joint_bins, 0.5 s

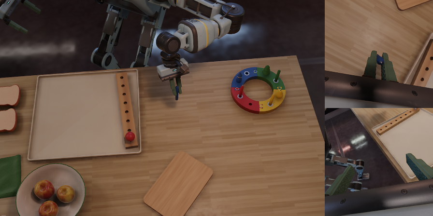R joints 86 48 -24 114 -62 89 -37, 440 -169 243, -11 82 -56, 99 15 2, 110. L joints 99 86 -55 121 -110 96 78, 454 497 146, 29 30 -91, 72 -69 0, 11. Torso joints 306. Base. Camera 1291 867 1464, -48 -25 -84, -43 90 -2

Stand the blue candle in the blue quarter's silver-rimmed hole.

128 128 128 128 128 128 128 255 143 202 103 148 146 107 141 15 129 128 128 128
